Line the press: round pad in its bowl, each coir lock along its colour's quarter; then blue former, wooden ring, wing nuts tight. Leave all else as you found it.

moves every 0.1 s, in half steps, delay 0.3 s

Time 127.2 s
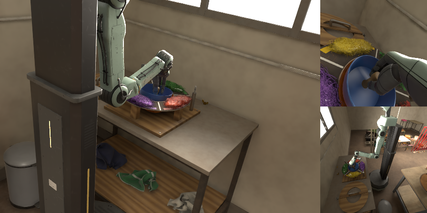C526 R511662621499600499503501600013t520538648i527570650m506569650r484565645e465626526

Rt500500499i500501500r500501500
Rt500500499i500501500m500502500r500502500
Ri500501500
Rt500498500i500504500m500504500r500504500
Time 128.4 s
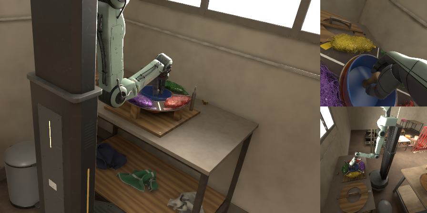C526 R511665621500600500503500600048t519521648i527589650m505589650r484586645e464626525

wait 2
R500464500
R496430502
R481418516500494500500
R459426532500486500500t500502500i500499500m500498500r500499500
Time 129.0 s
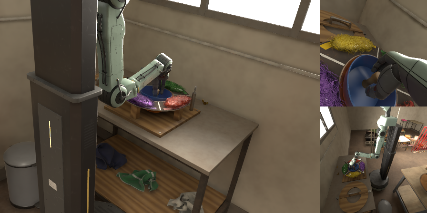C526 R511665621500600500503500600052t519520648i527591650m505592650r484592645e464626525

R436456550500478500500t500505500i500496500m500495500r500495500
R421486563499474502500m500495500
R416498567499472502500t500504500i500496500m500495500r500495500
R414498566500472500500t500504500i500496500
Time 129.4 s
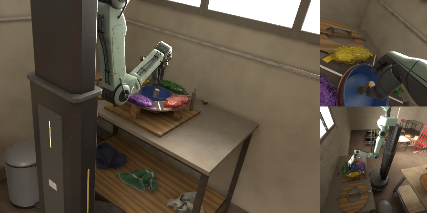C526 R507649625500600500498500600052t519521648i527591650m505592650r484592645e467626530

R414500566502472501500t500505500i500498500
R414500566502472501500t500499500i500500501
R416500567502472501500t501500500i499500500m500499500
R416500567500472503500t500499500i500499500
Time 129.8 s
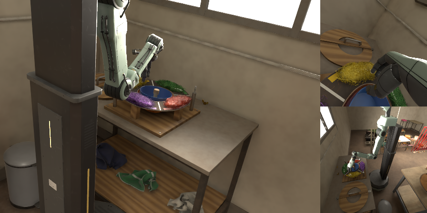C526 R489647639501600499478501598041t519526648i527586650m505585650r484586645e468624539

R414504566500470503500t500501500
R414506566502470501500
R417512565503472502500m500501500
R417516565503472502500
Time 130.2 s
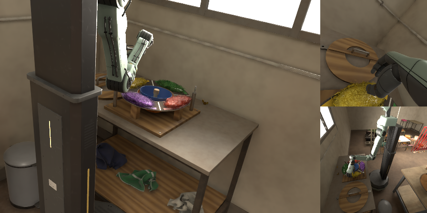C526 R470647654501600499458501591039t520527648i527585650m505584650r484586645e467620552

R417522565502472501500
R418524564502472501500
R423524560502474501500
R428524556502476501500
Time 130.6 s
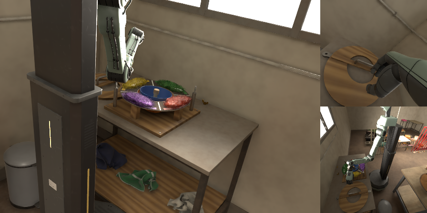C526 R451649668500600499438501579038t520527648i527585650m505585650r484586645e464614566

R445532544503482502500
R465542527504488501500
R483534513
R495516506502498501500
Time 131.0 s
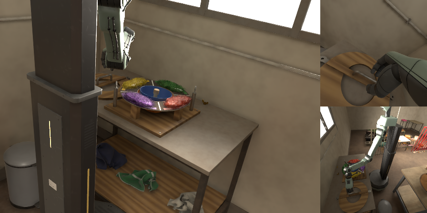C526 R434655682500600498424501565038t520527648i527585650m505585650r484586645e459604581

hold
hold
hold
R500522500
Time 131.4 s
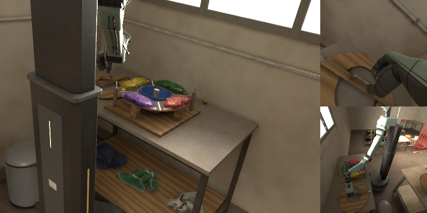C526 R429661686500600499420501560038t520527648i527585650m505585650r484586645e457600586

R501544498
R501550498
R500544500t500501500i500499500m500498500r500499500
R500532500t500504500i500495500m500495500r500495500
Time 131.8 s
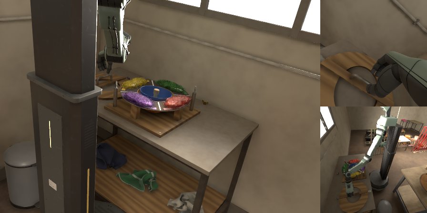C526 R429663686500600500420500560038t520527648i527585650m505585650r484586645e457600586

R498522499t500508500i500492500m500491500r500492500
R500510500t500510500m500495500r500490500
Rt500503500i500495500m500495500r500495500
Rt500503500i500496500m500496500r500496500
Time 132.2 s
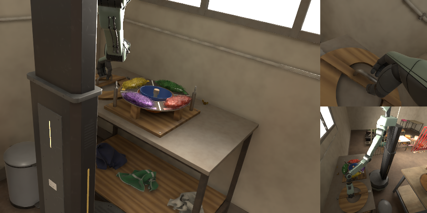C526 R429673686500600500420500560036t520528648i527583650m505583650r484584645e458599587

Rt500503500i500495500m500495500r500497500
Ri500495500m500495500r500495500
Rt500504500i500495500m500495500r500495500
Rt500504500i500495500m500495500r500495500
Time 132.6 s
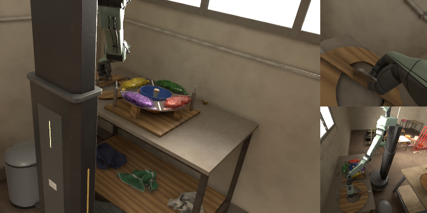C526 R429674686500600500420500560021t520536648i527575650m505576650r484576645e458599588

Rt499504500i500495500m500494500r500495500
Rt499504500i500495500m500494500r500499500
Rt500502500i500494500m500494500r500501500
Rt501504499i500497499m500499499r500498499
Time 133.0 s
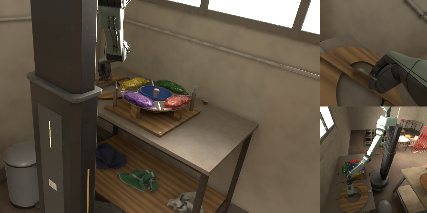C526 R429674686500600500420500560010t520540649i527569650m505570650r484570645e458599588

Rt502513496i499493497m500498498
Rt502521492i499489494m500496496
Rt502522492i499488495m501494497r501497499
Ri499488495m501493497
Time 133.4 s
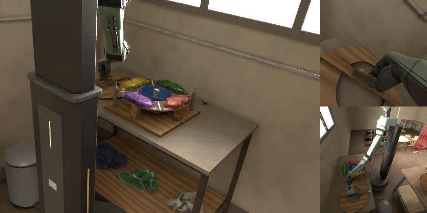C526 R429674686500600500420500560004t519542649i528566651m505565651r484570646e457599588

Rr501496499
hold
hold
hold
R500490500
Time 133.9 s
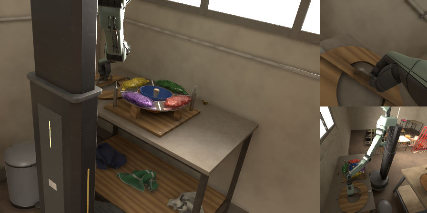C526 R429675686500600500420500560000t519546648i526565649m506564649r484568646e458599588

R500486500
R500478500
R500466500
R500444500
R500418500
R500398500
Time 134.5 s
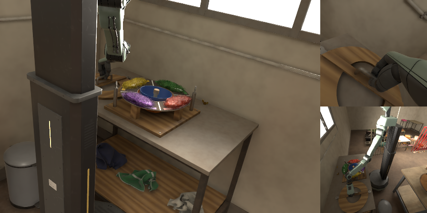C526 R429674686500600499420500560000t520546648i526565650m506564649r484568645e458599587

R500390500i500486495m500495498r500497499
R501390498
R502390497
R510392493500504500500
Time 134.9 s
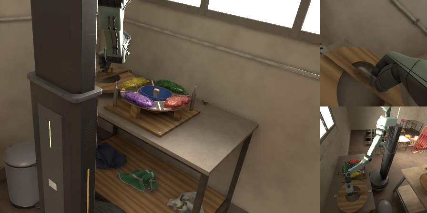C526 R429659686500600500420500560000t520546648i526565650m506564649r484567645e458601585

R523396482500506500500
R542412467500512500500
R559428454500516500500
R572446444497520500500
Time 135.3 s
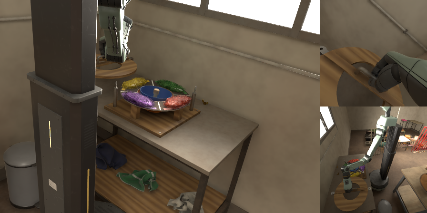C526 R430637685500600500421500561000t520546648i526565650m505564650r484567645e458600587

R577460440497522500500
R581476438498520499500
R581486438498520499500
R582490436498520499500
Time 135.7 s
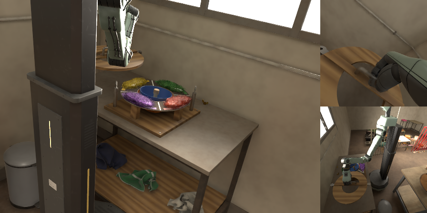C526 R442622676500600501428499570000t520546648i526565650m505564650r484567645e462604582

R582492436498520499500
R582492436498520499500
R581492438498520499500
R581492438498520499500
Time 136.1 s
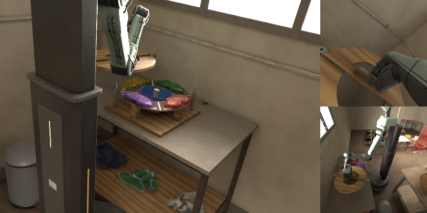C526 R459619662500600501440499580000t520546648i526566650m505563650r484566645e468611571

R582494436498520499500
R582492436498520499500
R582492436498520499500
R581492438500522500500
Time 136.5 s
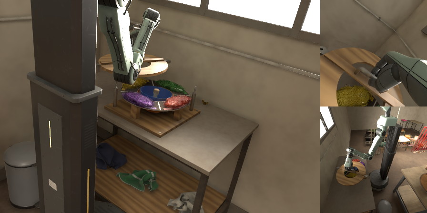C526 R477619649500600500453500588000t520546648i526566650m505563650r484566645e474616561

R581492438498522499500
R582492436498520499500
R577496440498518499500t501519493m500496497
R555512456498514499500
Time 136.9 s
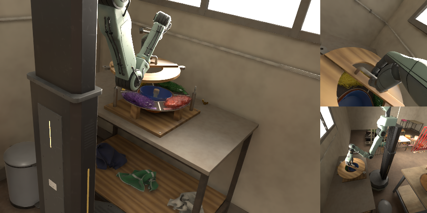C526 R495618635499600501468499595000t520546648i526566650m505563650r484566645e478619552

R531524475498508499500
R513518490
R502506497
R500496500
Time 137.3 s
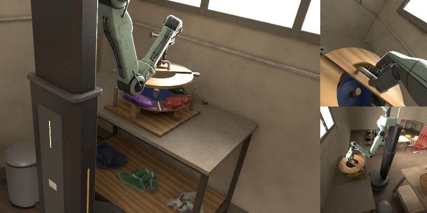C526 R510620622499600501481499598000t520546648i526566650m505563649r484566645e481620544

hold
hold
hold
hold
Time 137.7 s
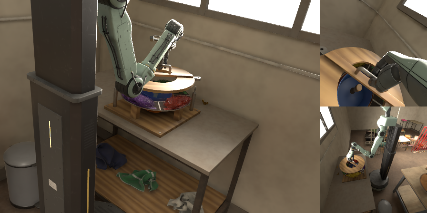C526 R512623621500600500482500598000t520546648i526566650m505564649r484566645e480621542

hold
hold
R498492496t500518493i500485494m501496498
hold
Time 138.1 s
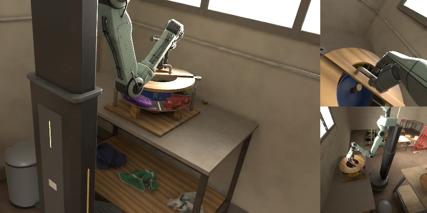C526 R512623621500600500482500598000t520546648i526566650m505564649r484566645e480621542

hold
hold
R498498499
R498502499
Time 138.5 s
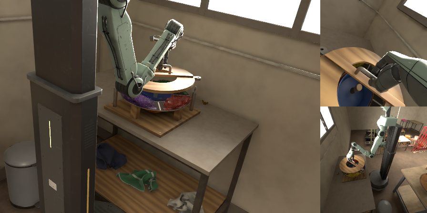C526 R512623621500600500482500598000t520546648i527566650m506564649r484566645e480621542

R498508499501498498500
R497510498501496498500
R497508498
R498504499500498500500
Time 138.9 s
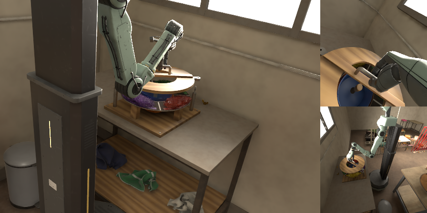C526 R512624621500600500482500598000t520546648i527565650m506564649r484567645e479621542

R498498499
hold
hold
hold
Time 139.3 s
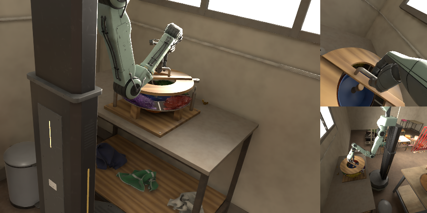C526 R511628621500600500480500598000t520546648i527565650m506564649r484567645e478622540

R498494499500502500500
R500494500500504500500
hold
R498492499501502498500
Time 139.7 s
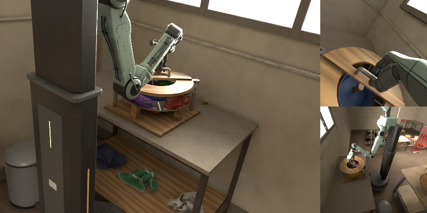C526 R511628621500600500480500598000t520546648i527565650m506564649r484567645e478622540

hold
R498494499500502500500
hold
hold
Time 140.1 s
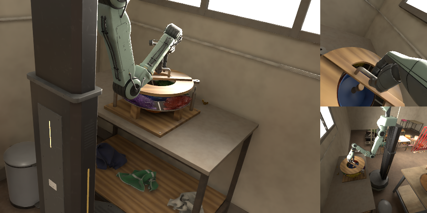C526 R511628621500600500482500598000t520546648i527565650m506564649r484567645e477622540

hold
hold
R500494497
R500500497
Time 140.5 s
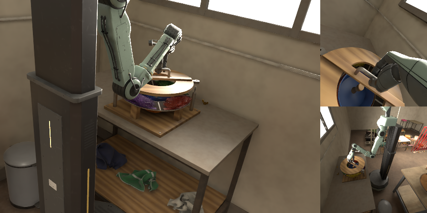C526 R511628621500600500483500599000t520546648i527565650m506564649r484567645e477622539

R498504499
R498506499
R500506500m500497499r500496498
R501504498
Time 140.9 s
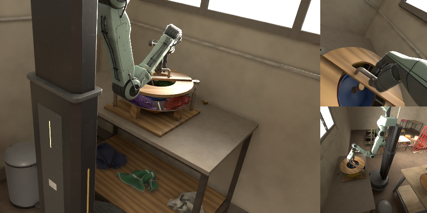C526 R511629621500600500483500599000t520546648i527565650m506564649r484567645e477623539

R500504497
R498506499
R498508499
R498512499
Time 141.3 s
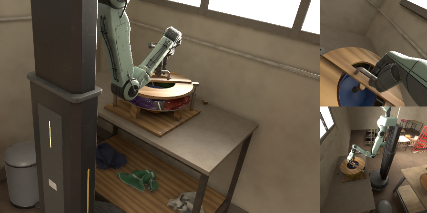C526 R511632621500600500483500599000t519546648i527565650m506564650r484567645e476623538

R498518499
R501520498
R501514498
R498506499
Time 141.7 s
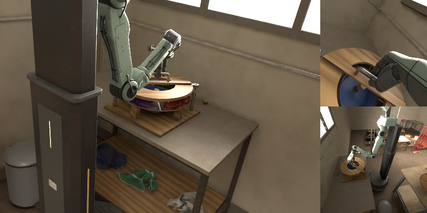C526 R511636621500600500483500599000t519546648i527565650m506564650r484566645e474624536

R498504499
hold
R498496499
R498494499
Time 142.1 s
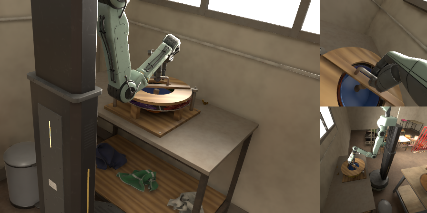C526 R511641621500600500483500599000t519546648i527565650m506564650r484567645e473624534

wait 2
R498500499t501509497i500493497m500498499r500498499
R498502499t501500500i500499500m500499500r500499500
Rt500499500i500501500m500501500r500501500
Rt500499500i500501500m500502500r500501500
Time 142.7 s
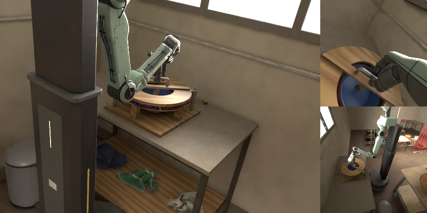C526 R511642621500600500483500599000t519546648i527565650m506564650r484567645e472624534

Rt500499500i500501500m500502500r500502500
Rt500499500i500501500m500502500
Rt500495500i500505500m500505500r500505500
R500496500t500491500i500511499m500511500r500508500
R500486500t500488501i500513500m500513500r500511500
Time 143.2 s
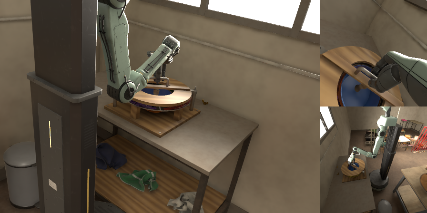C526 R511642621500600500483500599004t519544648i527567650m506566650r483569646e472624534

R500474500t500487501i500513500m500513500r500511500
R500462500t500492500
R500454500
R500452500t501500500m500502500
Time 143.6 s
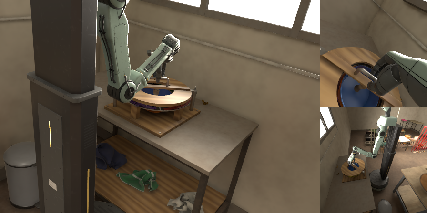C526 R511640621500600500483500599025t519534648i527578650m505577650r483578646e472624534

R500456500
R500474500
R500492500
hold
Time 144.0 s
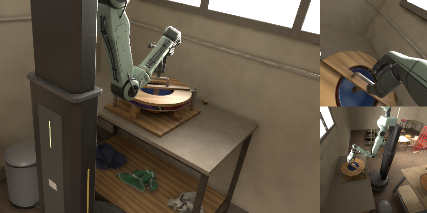C526 R511630621500600500483500599037t519528648i527584650m505584650r483584646e476623538

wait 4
R502500501
hold
hold
hold
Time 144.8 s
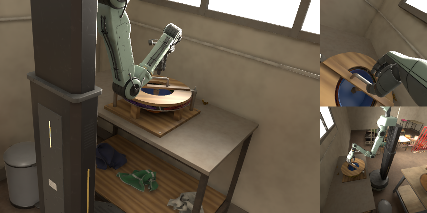C526 R511628621500600500483500599036t520529649i527584650m505584650r483584646e477622540

Rt500499500i500502501m500499500
Rt500490502i499512503m500489493r501494497
Rt499475502i496526502m501474474r502475482
Rt500466500i494533499m502473456r502467461
Rt500469497i494528496m502481452r502472445
Rt500481496m501494467r501490456
Rt500491498m501499485r501497478
